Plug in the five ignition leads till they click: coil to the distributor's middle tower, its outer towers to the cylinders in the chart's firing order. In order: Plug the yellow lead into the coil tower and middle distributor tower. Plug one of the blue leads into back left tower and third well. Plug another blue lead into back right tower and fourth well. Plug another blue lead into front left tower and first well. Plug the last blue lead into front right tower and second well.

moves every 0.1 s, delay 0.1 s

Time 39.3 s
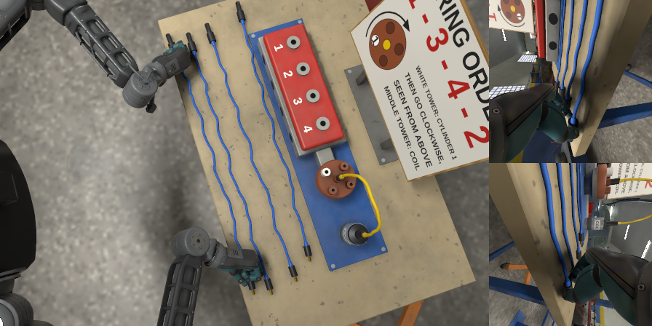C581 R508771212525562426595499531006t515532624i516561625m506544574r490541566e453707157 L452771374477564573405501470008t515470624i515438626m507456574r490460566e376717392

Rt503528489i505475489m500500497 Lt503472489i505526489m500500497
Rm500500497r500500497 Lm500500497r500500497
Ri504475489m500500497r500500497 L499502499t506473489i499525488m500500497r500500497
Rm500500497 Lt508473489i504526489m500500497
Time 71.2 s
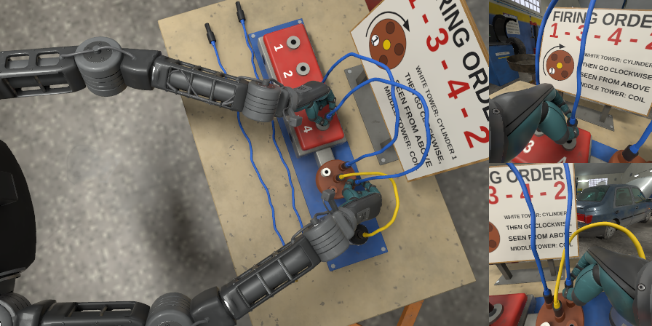C581 R572737274503580559600497499004t515534624i516560625m506545563r490543555e467704200 L555735316552578465441503420007t515470624i516440625m506455563r490457556e426704334

hold
hold
hold
hold
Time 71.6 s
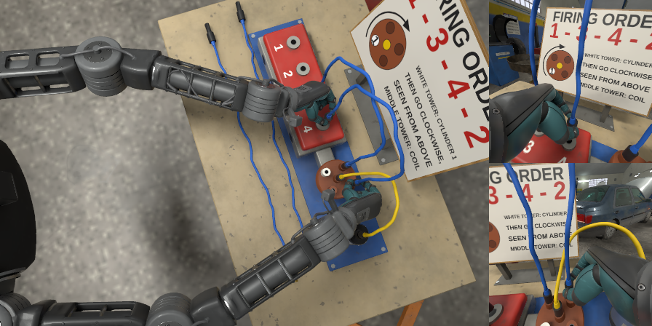C581 R572737274503580559600497499004t515533624i516559625m506545563r490543555e468704200 L555735316552578465441503420007t515470624i516440625m506455563r490457556e426704334

hold
hold
hold
hold
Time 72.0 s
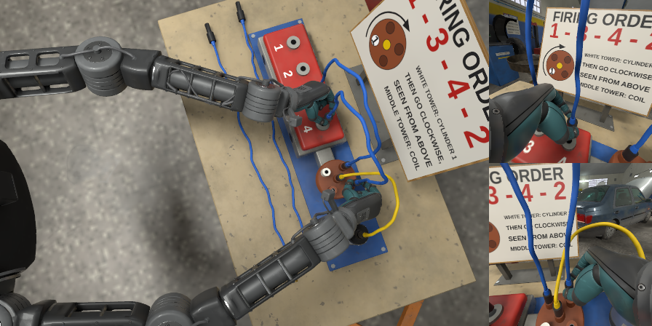C581 R572737274503580559600497499004t515533624i516559625m506545563r490543555e468704200 L555735316552578465441503420007t515470624i516440625m506455563r490457556e426704334

hold
hold
hold
hold
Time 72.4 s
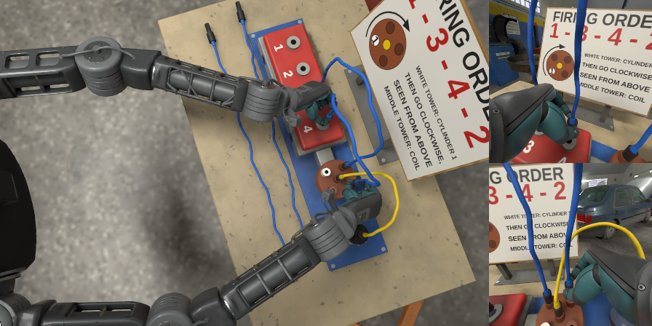C581 R572737274503580559600497499004t515533624i516559625m506545563r490543555e468704200 L555735316552578465441503420007t515470624i516440625m506455563r490457556e426704334

Lt504472489i505525489r500499500
hold
hold
hold
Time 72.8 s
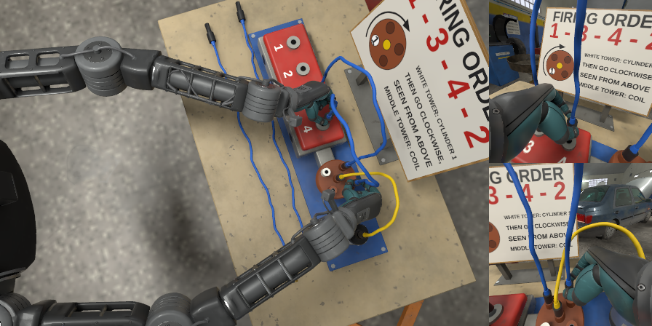C581 R572737274503580559600497499004t515533624i516559625m506545563r490543555e468704200 L555735316552578465441503420007t515469624i515439625m506455563r490457556e426704334

hold
hold
hold
hold
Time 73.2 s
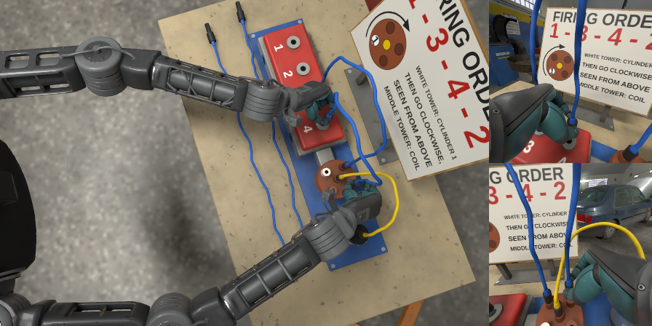C581 R572737274503580559600497499004t515533624i516559625m506545563r490543555e468704200 L555735316552578465441503420007t515469624i515439625m506455563r490457556e426704334

hold
hold
hold
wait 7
R500503500 L500503500
